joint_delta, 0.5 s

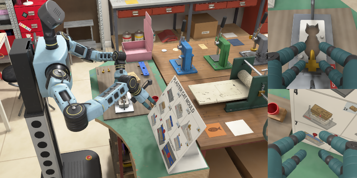R joints 68 78 -66 121 -107 62 -65, 519 -276 1008, 54 20 -82, 34 -94 0, 21, tips 19 -18 131, 19 18 131, -19 18 131, -19 -19 131. L joints 37 32 -47 110 -103 76 -128, 411 -11 923, -5 -67 -74, -100 7 1, 19, tips 19 18 131, 19 -18 131, -19 -20 132, -19 19 131. Torso joints 700. Base. Camera 237 -1409 1903, 14 81 -57, 98 -19 -2

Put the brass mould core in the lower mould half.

R500500500500500500500501t500500499i500500500m500500500r500499500 L506498496500495505507513t500508500i500493500m500510495r500491495 B500500500
